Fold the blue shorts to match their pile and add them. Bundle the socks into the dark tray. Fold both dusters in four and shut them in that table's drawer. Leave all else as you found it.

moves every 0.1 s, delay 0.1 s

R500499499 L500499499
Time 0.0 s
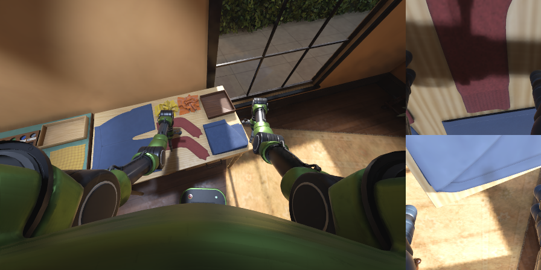C563 R584716368500600500502500600126t500425646i512574647m488574647e568630306 L443730357500600500497500400126t500575645i512426647m488426647e444641295 E502563

E509497
E533491
E566481
E599472
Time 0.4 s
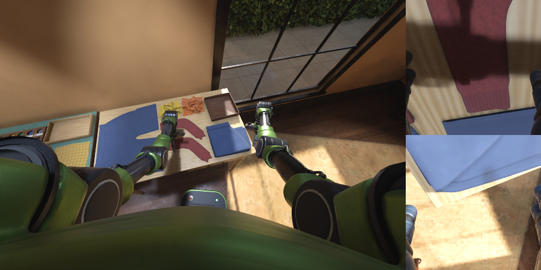C562 R594716361500600500510500600126t500425646i512574647m488574647e573630300 L452731360500600500490500400126t500575645i512426647m488426647e449641298 E506562

E623465
E633462
E629463
E609469
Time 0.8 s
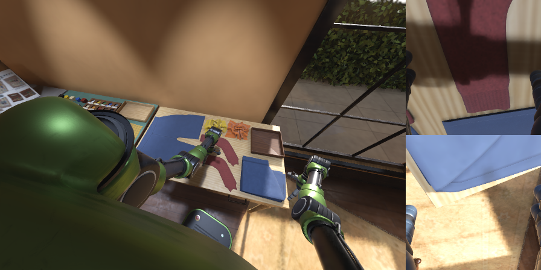C553 R644718295500600500558500582126t500425646i512574647m488574647e595632253 L520733365500600500442500418126t500575645i512426647m488426647e486643313 E535554

E577478
R498499499
hold
hold
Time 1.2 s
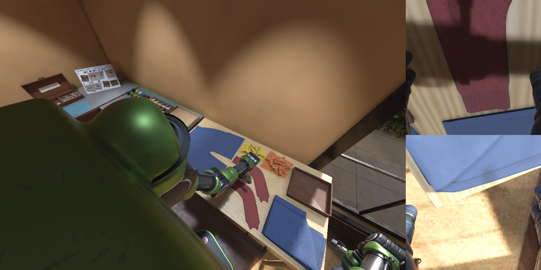C548 R656720244500600500581500559126t500425646i512574647m488574647e597634219 L561735350500600500419500442126t500575645i512426647m488426647e513645311 E554548

hold
hold
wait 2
R503497504501502497500t500502501i500499501m500499501 L502496503501497498500t500498501i500502501m500502501
R507494509501505494500t500508503i500494502m500494502 L505492508503493497500t500492503i500506502m500506502
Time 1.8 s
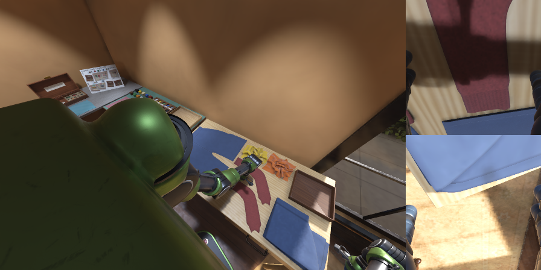C547 R656720242500600500582500558126t500425646i512574647m488574647e596634218 L563735349500600500418500442126t500575645i512426647m488426647e514645311 E555548

R512490515503510490500t500504501i500498501m500498501 L509487514504488494500t500496501i500503501m500503501
R515488520503513488500t500512504i500490503m500490503 L512482518505484493500t500487504i500510503m500510503
R516485522505515487500t500498498i500500499m500500499 L513479521506482492500t500501498i500500499m500500499
R516483524505516487500t500500497i500499498m500499498 L514477521506481492500t500500498i500501499m500501499
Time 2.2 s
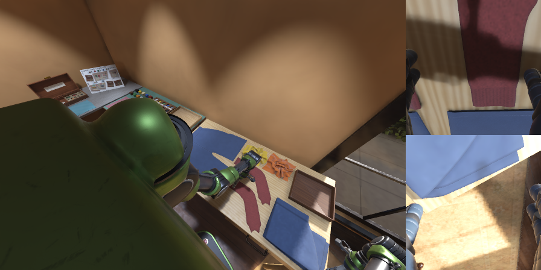C547 R661717248511599502587489548118t500433648i512568649m488568649e595635219 L566730354506600505428508431117t500566648i512432649m488432649e512645311 E555548

R515482524506516487500t500497497 L513476521505481491500t500503497i500499498m500499498
R515480524506516488500t500501498i500499498m500499498 L511474521504481491500t500499499i500501499m500501499
R513479523507517489500t500504500i500496500m500496500 L509473520504481491500t500497499i500503499m500503499
R511478522508517490500t500505500i500495500m500495500 L508473520503481491500t500496499i500503499m500503499
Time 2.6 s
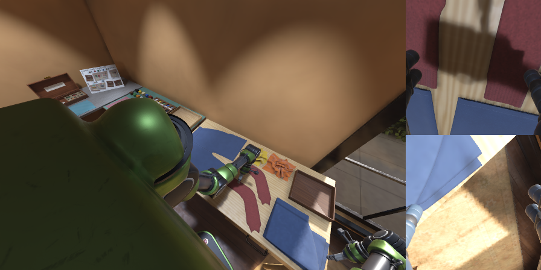C547 R667711256527596505592473529118t500432645i512567647m488567647e593637219 L571722362514598514447519418117t500568646i512433647m488433647e510646312 E555548

R509478522508517491500t500505500i500495500m500495500 L507472519503481492500t500496500i500504500m500504500
R507477522508517491500t500505500i500495500m500495500 L506471518502481492500t500495500i500504500m500504500
R506475522509517492500t500504500i500496500m500496500 L505470517502481492500t500495500i500505500m500505500
R504475521509517493500t500508501i500494501m500494501 L504470516501482491500t500495500
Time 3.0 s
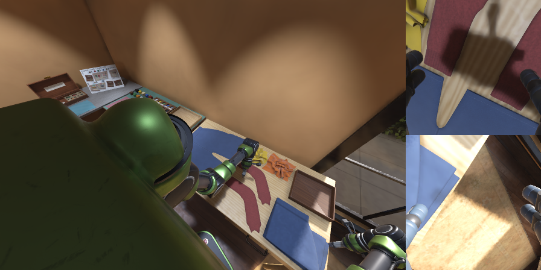C547 R671703264538592506592461507106t500438646i512561647m488561647e590638220 L574713369519596520469526409108t500562646i512438647m488438647e508647313 E555548

R502474520510517494500t500520501i500485501m500485501 L503469515501482491500t500496500i500504500m500504500
R500474520510517495500t500504500i500496500m500496500 L501469514500483491500t500495501i500503501m500503501
R498473520511517496500t500500499i500498499m500498499 L500468512499483492500t500483501i500512501m500512501
R497473520511516497500t500501499i500498499m500498499 L499468512499483492500t500495500i500504500m500504500
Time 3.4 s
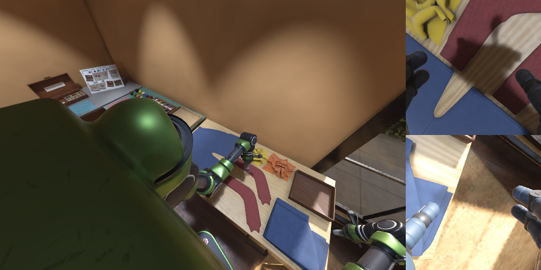C547 R672695272546588508588456483085t500450647i512552647m488552647e587640220 L576702374524594526492528404097t500557646i512442647m488442647e505648313 E555548

R495473519512516498500t500499499i500498499m500498499 L499467511498483492500i500503499m500503499
R493473519512516499500t500507500i500495500m500495500 L498467509498484491500t500502499i500502499m500502499
R491472519513516500500t500501500i500498500m500498500 L497466508498484491500i500503499m500503499
R490472519513515501500t500510500i500493501m500493501 L496466507497485491500t500491500i500506500m500506500
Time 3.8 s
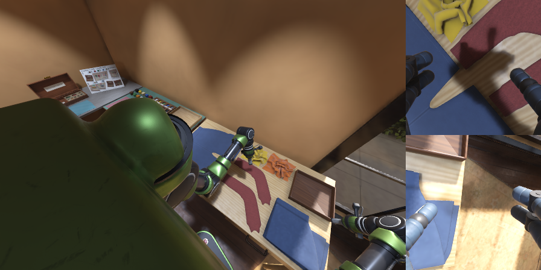C547 R670685279550586510581458460082t500451646i512550646m488550646e585641220 L575691378528592529514526404086t500551646i512448647m488448647e503648313 E555548

R488472518513514502500t500501500i500497500m500497500 L495466505497485491500t500479498i500515500m500515500
R486472518513514503500t500508500i500494500m500494500 L495466504496486491500t500496500i500506500m500506500
R484471518513514504500t500499500i500498500m500498500 L494466502496487491500t500494500i500507500m500507500
R482471517514513505500t500508499i500495500m500495500 L493465501495487492500t500506501i500500501m500500501
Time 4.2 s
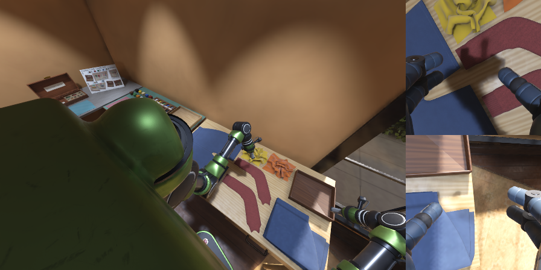C547 R667676285550586514574467441071t500456646i512545647m488545647e582643220 L574679380532590530533520408063t500539645i512458647m488458647e500649313 E555548

R480471517514512506500t500500499i500497500m500497500 L492465500495487492500i500501500m500501500
R479471516514512507500t500508499i500494499m500494499 L492465498495488491500t500501500
R477470516514511507500t500500501i500497500m500497500 L491465497495489491500i500502500m500502500
R477470515513510508500t500507500i500496500m500496500 L491466496494489491500t500497500i500503500m500503500
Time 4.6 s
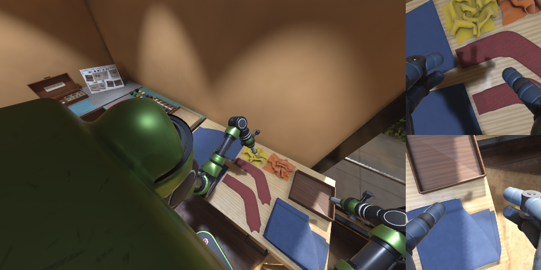C547 R660666292546586521565483426062t500461645i512540646m488540646e580644220 L572667380536588530548510413065t500542646i512459647m488459647e498650313 E555548

R479474513512508507500t500499500i500498500m500498500 L492471495495491493500t500493499i500506499m500506499
R483480510509506506500t500499500i500499500m500499500 L494478495496493495500t500498500i500502500m500502500
R489489505506504504500 L496487496
hold
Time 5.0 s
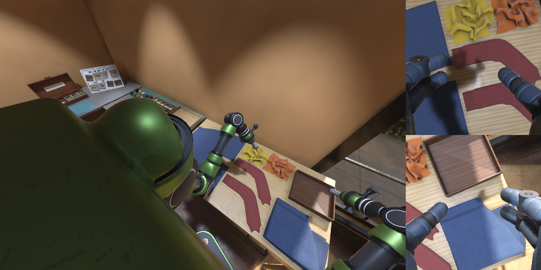C547 R653658297542586528559498419059t500462645i512538646m488538646e578645219 L570658379540587529557501418057t500537645i512463646m488463646e497650313 E555548

L499497499500500499500
hold
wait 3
R499499499
R499498498 L499499498
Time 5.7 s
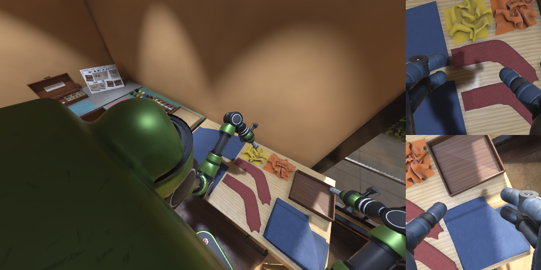C547 R652657297541587529558500418060t500461645i512538646m488538646e577646219 L570657379541586529558500418059t500539646i512462647m488462647e496650313 E555548

hold
hold
L499499498
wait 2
R499499499
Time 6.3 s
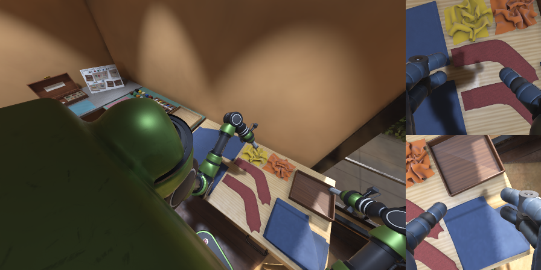C547 R652657297541587529558500418060t500461645i512538646m488538646e577646219 L569657379541586529558500418059t500539646i512462647m488462647e496650313 E555548

B501502501
B503508504
B506517508
B510527512
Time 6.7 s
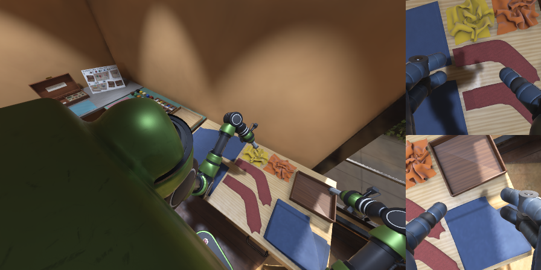C547 R652657297541586529558501418060t500461645i512538646m488538646e577646220 L569657380541586529558501418059t500539646i512462647m488462647e496650314 E555548

B513536516
B516543519
B518550522
B520555525
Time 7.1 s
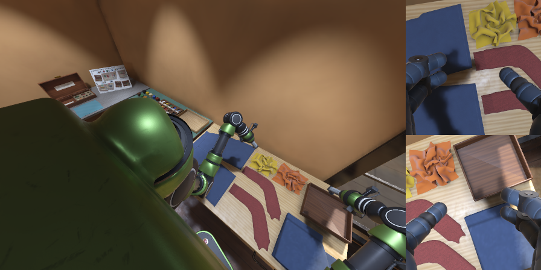C547 R652657297541587529558500418060t500461645i512538646m488538646e577646217 L569657380541587529558500418059t500539646i512462647m488462647e497650311 E555548

B521559527
B521561528
B522563529
B522563529
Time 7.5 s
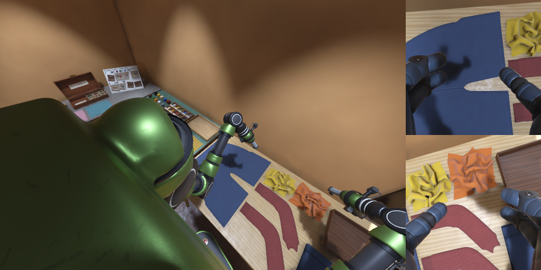C547 R652657297541587529558500418060t500461645i512538646m488538646e577646215 L569657379541587529558500418059t500539646i512462647m488462647e497650309 E555548

B522561528
B521558526
B519554525
B517549522
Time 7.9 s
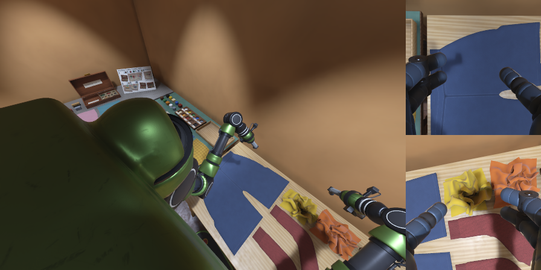C548 R652657296541587529558500418060t500461645i512538646m488538646e578646214 L569657378541587529558500418059t500539646i512462647m488462647e498650308 E555548

B515542519
B513534516
B510526512
B506517508
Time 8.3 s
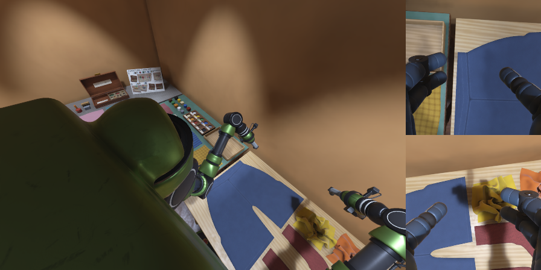C548 R653657296541587529558500418060t500461645i512538646m488538646e578646216 L570657378541586529558500418059t500539646i512462647m488462647e497650309 E555548

B503508504
hold
hold
hold
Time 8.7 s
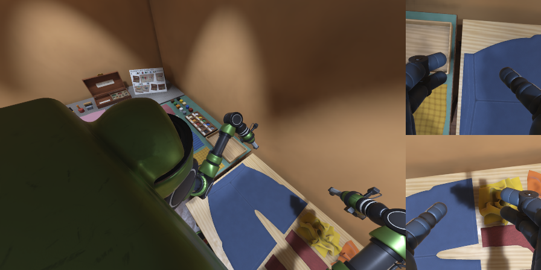C548 R652657296541587529558500418060t500461645i512538646m488538646e577646218 L570657378541586529558500418059t500539646i512462647m488462647e496650312 E555548

hold
hold
hold
hold
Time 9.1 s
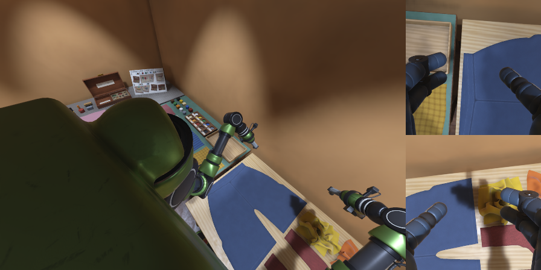C547 R652657297541587529558500418060t500461645i512538646m488538646e577646219 L569657379541586529558500418059t500539646i512462647m488462647e496650313 E555548

hold
hold
E496501
E476506
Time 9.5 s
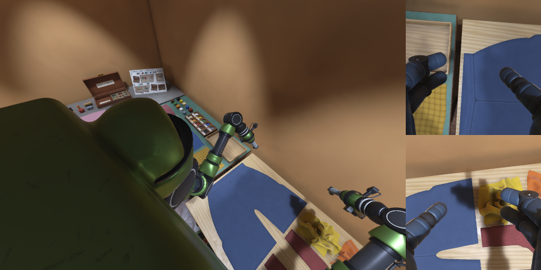C547 R652657297541586529558500418060t500461645i512538646m488538646e577646219 L569657379541586529558500418059t500539646i512462647m488462647e496650313 E555548

E446514
E411523
E383530
E367534
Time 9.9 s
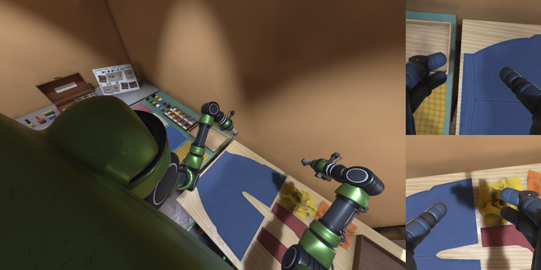C551 R631656334532587538576500435060t500461645i512538646m488538646e578644240 L531656393532586538576500435059t500539646i512462647m488462647e476649310 E541552

E366534
E380531
E406524
E441515
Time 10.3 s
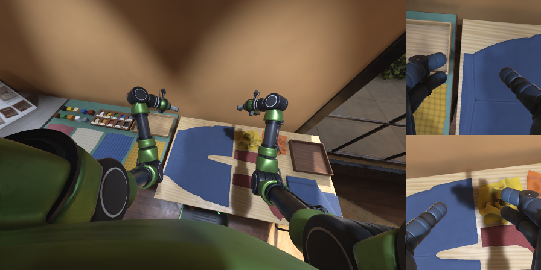C559 R557653390507587550599500486060t500461645i512538646m488538646e562642282 L441654387507586550599500486059t500539646i512462647m488462647e438647288 E508560

hold
hold
hold
hold
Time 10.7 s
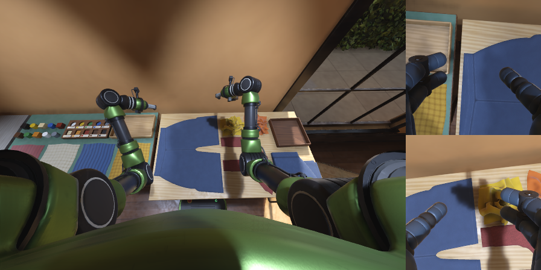C562 R534653398500587550600500500060t500461645i512538646m488538646e554642292 L419653377500586550600500500059t500539646i512462647m488462647e431646279 E500562

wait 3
R500501499 L500501499
R500506499e500506502 L500506499e500506502
R500512499e500513502 L500512499e500513502
R501519499e500520502 L501519499e500520502
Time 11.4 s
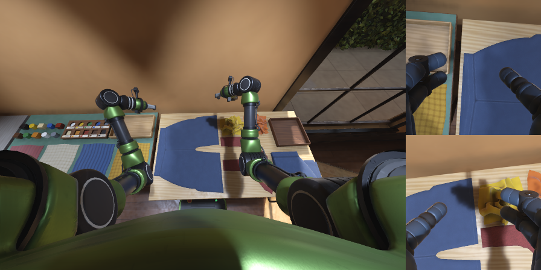C562 R533653398500587550600500501060t500461645i512538646m488538646e554641292 L419653377500586550600500501059t500539646i512462647m488462647e431646279 E500562

R501524499e500523501 L501524499e500524501
R501529499e500526499 L501529499e501526499
R501531499e500527499 L501531499e501527499
R500529499e500527500 L500529499e500527500
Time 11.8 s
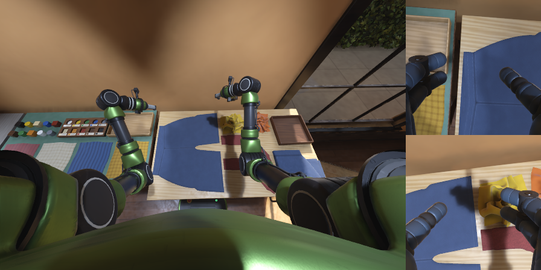C562 R534654398500587550600500501060t500461645i512538646m488538646e554641292 L419654377500587550600500501059t500539646i512462647m488462647e431645279 E500562

R500527498e500526501 L500526499e500526501
R500526498e500525501 L500525499e500526501
R501524499e500525501 L501524499e500525502
R501525499e500525502 L501524499e500525501
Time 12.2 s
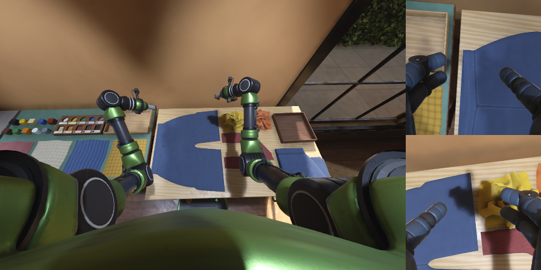C562 R533655398500587550600500501060t500461645i512538646m488538646e554641291 L419655377500586550600500501059t500539646i512462647m488462647e431645278 E500562

R501524499e500525502 L501524499e500525502
R500525499e500525501 L500524499e500525501
R500524499e500525502 L500524499e500525501
R500525499e500525501 L500525498e500525501
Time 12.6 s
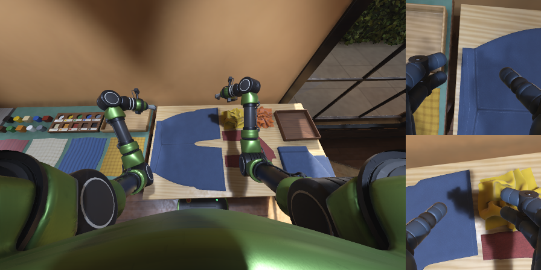C562 R533654398500586550600500501060t500461645i512538646m488538646e554641291 L419655377500586550600500501059t500539646i512462647m488462647e431645278 E500562

R500525499e500525501 L501525498e500525501
R501525499e500525501 L501525499e500525501
R501525499e500525501 L501525499e500525501
R501524499e500525501 L500524499e499525502
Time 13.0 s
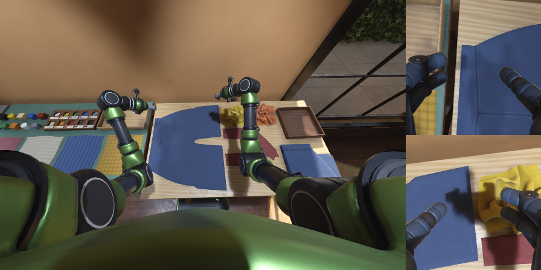C562 R533655398500586550600500501060t500461645i512538646m488538646e554641291 L419655377500586550600500501059t500539646i512462647m488462647e431645278 E500562

R500524499e500525501 L500524499e499525502
R500524498e500525501 L500524499e500525502
R500525499e500525501 L500525499e500525501
R501524499e500525501 L501524499e500525501
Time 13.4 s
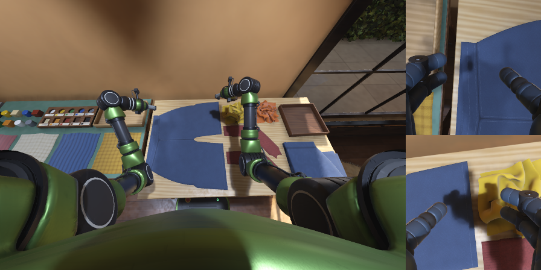C562 R533654398500587550600500501060t500461645i512538646m488538646e554641291 L419655377500586550600500501059t500539646i512462647m488462647e431645278 E500562

R501521499e500524503 L501521499e499525503
R501516499e500522504 L501515499e499522504
R500509499e500514503 L500509499e499514504
hold
